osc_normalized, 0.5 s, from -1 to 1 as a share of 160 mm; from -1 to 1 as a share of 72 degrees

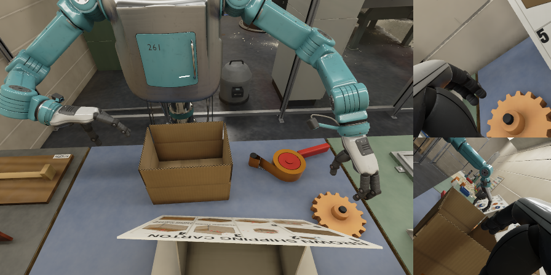R 427 -142 212, 5 46 -88, 10 88 47, 96, tips 15 -12 123, 21 102 125, 4 107 126. L 553 493 134, 9 3 -100, -95 -28 -9, 68, tips 15 -5 124, 21 -88 125, 4 -88 125. Base. Camera 839 125 616, -70 0 -71, 2 100 -2

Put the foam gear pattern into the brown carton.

[-0.002, 0.000, 0.001, 0.000, 0.000, 0.000, -1.00, 0.000, 0.000, 0.000, 0.000, 0.000, 0.000, 0.000, 0.000, 0.000, 0.190, 0.054, -0.443, 0.000, 0.000, 0.007, -0.12, 0.002, -0.045, 0.000, 0.001, 0.048, -0.001, 0.000, 0.033, 0.002, 0.000, 0.000, 0.000]
